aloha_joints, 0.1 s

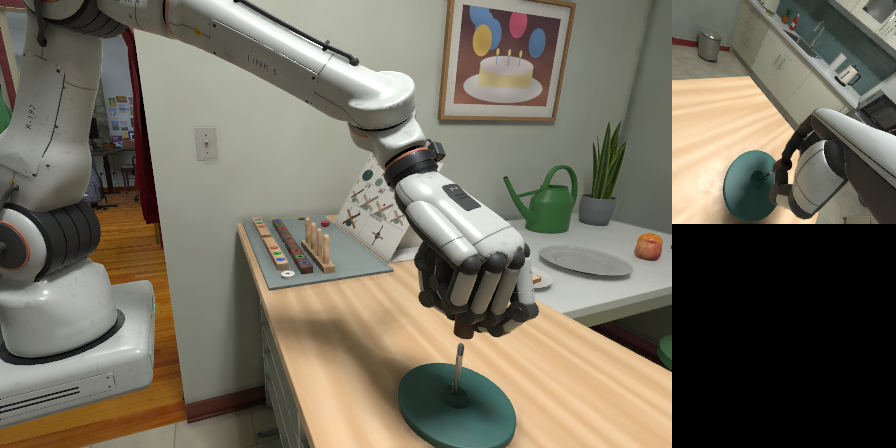R joints 32 15 101 -50 47 53, 556 -395 125, 0 0 -100, 29 -96 0, 7, tips 26 45 154, 25 84 156, 9 64 89, -14 61 79, -31 59 72. Torso joints 471. Base. Camera 247 -666 367, 42 86 -28, 90 -43 1
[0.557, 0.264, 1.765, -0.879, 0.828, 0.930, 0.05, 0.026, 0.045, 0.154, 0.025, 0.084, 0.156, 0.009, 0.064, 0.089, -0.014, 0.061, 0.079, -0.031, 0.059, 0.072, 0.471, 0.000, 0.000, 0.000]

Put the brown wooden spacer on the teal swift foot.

[0.556, 0.272, 1.788, -0.898, 0.795, 0.975, 0.00, 0.026, 0.052, 0.152, 0.027, 0.077, 0.153, 0.009, 0.064, 0.089, -0.014, 0.062, 0.079, -0.030, 0.059, 0.073, 0.471, 0.000, 0.000, 0.000]
